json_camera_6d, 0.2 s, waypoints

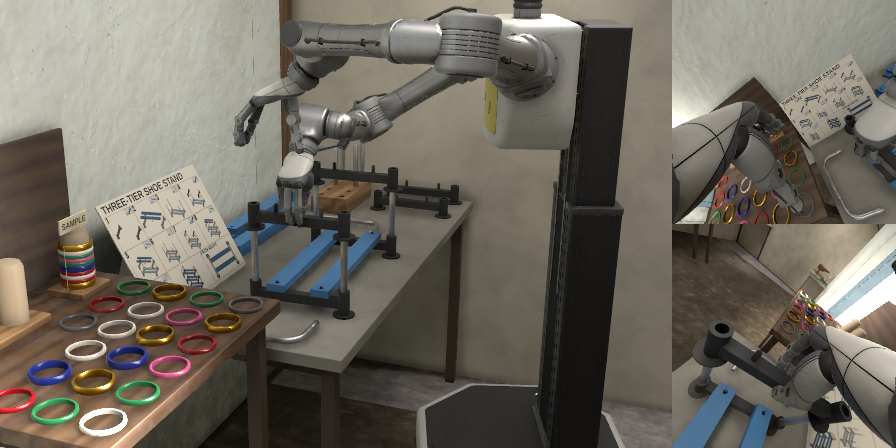R -86 -14 1942, -3 96 29, -34 26 -90, 17, tips 16 32 134, 26 65 135, 8 65 135, -11 46 60. L -129 -165 1733, -7 94 33, 95 16 -27, 104, tips 9 10 133, 25 -112 135, 6 -113 135, -11 -113 131. Base. Camera 809, 0 -95 -31
{"right": {"position": [-0.086, -0.014, 1.942], "rotation": [0.940, 0.124, -0.319, -0.341, 0.260, -0.903], "gripper": 0.017, "thumb": [0.016, 0.032, 0.134], "index": [0.026, 0.065, 0.135], "middle": [0.008, 0.065, 0.135], "ring": [-0.011, 0.046, 0.060]}, "left": {"position": [-0.129, -0.165, 1.733], "rotation": [0.311, -0.293, 0.904, 0.948, 0.163, -0.274], "gripper": 0.104, "thumb": [0.009, 0.010, 0.133], "index": [0.025, -0.112, 0.135], "middle": [0.006, -0.113, 0.135], "ring": [-0.011, -0.113, 0.131]}, "base": [0.000, 0.000, 0.000]}

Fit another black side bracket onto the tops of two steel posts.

{"right": {"position": [-0.086, -0.013, 1.943], "rotation": [0.939, 0.136, -0.316, -0.342, 0.263, -0.902], "gripper": 0.017, "thumb": [0.016, 0.031, 0.134], "index": [0.027, 0.066, 0.135], "middle": [0.008, 0.066, 0.135], "ring": [-0.011, 0.045, 0.061]}, "left": {"position": [-0.129, -0.165, 1.733], "rotation": [0.311, -0.291, 0.905, 0.948, 0.164, -0.273], "gripper": 0.104, "thumb": [0.009, 0.010, 0.133], "index": [0.025, -0.112, 0.135], "middle": [0.006, -0.113, 0.135], "ring": [-0.011, -0.113, 0.131]}, "base": [0.000, 0.000, 0.000]}
